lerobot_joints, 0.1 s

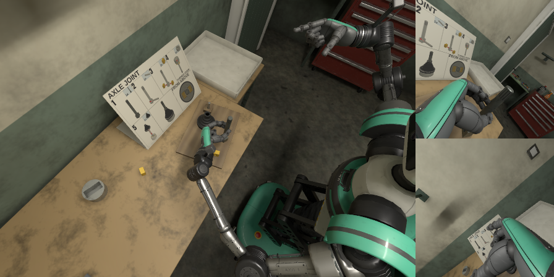R joints 43 78 9 130 -94 53 -73, 448 -195 486, 39 91 -17, 92 -40 -3, 72, tips 15 -12 123, 15 106 124, 6 43 75, -10 40 66, -22 39 60. L joints 50 37 -37 87 117 -54 17, 546 37 181, -39 -89 -25, -92 40 -1, 12, tips 15 -32 124, 23 -59 125, 6 -59 125, -10 -43 56, -22 -42 51. Torso joints 241. Base. Camera 429 449 867, 19 -43 -88, -82 -56 9
{"right_j1.pos": 42.7, "right_j2.pos": 77.7, "right_j3.pos": 8.8, "right_j4.pos": 130.1, "right_j5.pos": -94.3, "right_j6.pos": 53.4, "right_j7.pos": -72.9, "right_grip.pos": 75, "right_thumb_x.pos": 15.1, "right_thumb_y.pos": -12.3, "right_thumb_z.pos": 123.0, "right_index_x.pos": 15.3, "right_index_y.pos": 105.5, "right_index_z.pos": 123.8, "right_middle_x.pos": 6.4, "right_middle_y.pos": 43.3, "right_middle_z.pos": 74.7, "right_ring_x.pos": -9.7, "right_ring_y.pos": 40.3, "right_ring_z.pos": 66.0, "right_little_x.pos": -21.6, "right_little_y.pos": 39.1, "right_little_z.pos": 60.1, "left_j1.pos": 49.9, "left_j2.pos": 37.1, "left_j3.pos": -37.3, "left_j4.pos": 86.7, "left_j5.pos": 116.7, "left_j6.pos": -53.9, "left_j7.pos": 16.9, "left_grip.pos": 13, "left_thumb_x.pos": 14.8, "left_thumb_y.pos": -31.7, "left_thumb_z.pos": 124.0, "left_index_x.pos": 23.2, "left_index_y.pos": -59.1, "left_index_z.pos": 124.8, "left_middle_x.pos": 5.7, "left_middle_y.pos": -58.8, "left_middle_z.pos": 125.2, "left_ring_x.pos": -10.2, "left_ring_y.pos": -42.5, "left_ring_z.pos": 56.0, "left_little_x.pos": -22.1, "left_little_y.pos": -41.7, "left_little_z.pos": 50.8, "t1.pos": 241.1, "forward.pos": 0.0, "left.pos": 0.0, "turn_left.pos": 0.0}

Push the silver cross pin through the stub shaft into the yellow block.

{"right_j1.pos": 42.8, "right_j2.pos": 77.8, "right_j3.pos": 8.6, "right_j4.pos": 130.2, "right_j5.pos": -94.3, "right_j6.pos": 53.4, "right_j7.pos": -72.8, "right_grip.pos": 74, "right_thumb_x.pos": 14.9, "right_thumb_y.pos": -12.0, "right_thumb_z.pos": 123.1, "right_index_x.pos": 15.6, "right_index_y.pos": 105.6, "right_index_z.pos": 124.2, "right_middle_x.pos": 6.4, "right_middle_y.pos": 43.3, "right_middle_z.pos": 74.6, "right_ring_x.pos": -9.7, "right_ring_y.pos": 40.3, "right_ring_z.pos": 65.9, "right_little_x.pos": -21.2, "right_little_y.pos": 39.1, "right_little_z.pos": 60.4, "left_j1.pos": 49.9, "left_j2.pos": 37.2, "left_j3.pos": -37.3, "left_j4.pos": 86.7, "left_j5.pos": 116.8, "left_j6.pos": -53.9, "left_j7.pos": 16.9, "left_grip.pos": 0, "left_thumb_x.pos": 17.3, "left_thumb_y.pos": -51.8, "left_thumb_z.pos": 117.1, "left_index_x.pos": 21.6, "left_index_y.pos": -50.6, "left_index_z.pos": 121.8, "left_middle_x.pos": 5.4, "left_middle_y.pos": -48.3, "left_middle_z.pos": 120.4, "left_ring_x.pos": -10.6, "left_ring_y.pos": -42.0, "left_ring_z.pos": 56.7, "left_little_x.pos": -21.6, "left_little_y.pos": -41.7, "left_little_z.pos": 51.1, "t1.pos": 241.2, "forward.pos": 0.5, "left.pos": 0.5, "turn_left.pos": 0.0}
